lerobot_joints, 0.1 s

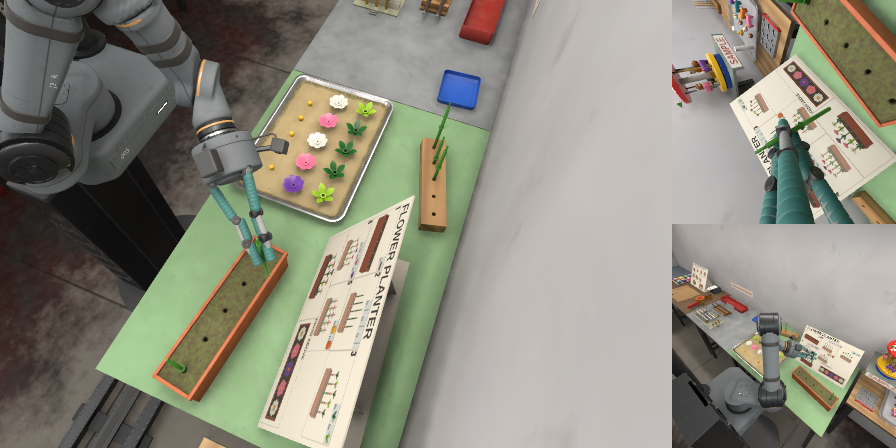R joints 60 -104 27 135 118 -72 60, 516 -125 238, 63 -60 -50, -65 -6 -75, 13. Torso joints 779. Base. Camera 715 -353 871, -15 45 -88, 93 37 3
{"j1.pos": 59.5, "j2.pos": -104.0, "j3.pos": 27.1, "j4.pos": 135.1, "j5.pos": 118.0, "j6.pos": -71.8, "j7.pos": 60.0, "grip.pos": 11, "t1.pos": 779.2, "forward.pos": 0.0, "left.pos": 0.0, "turn_left.pos": 0.0}

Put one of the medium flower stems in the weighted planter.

{"j1.pos": 60.9, "j2.pos": -102.8, "j3.pos": 30.2, "j4.pos": 135.9, "j5.pos": 123.4, "j6.pos": -73.4, "j7.pos": 65.0, "grip.pos": 7, "t1.pos": 779.2, "forward.pos": 0.0, "left.pos": -0.2, "turn_left.pos": 0.0}
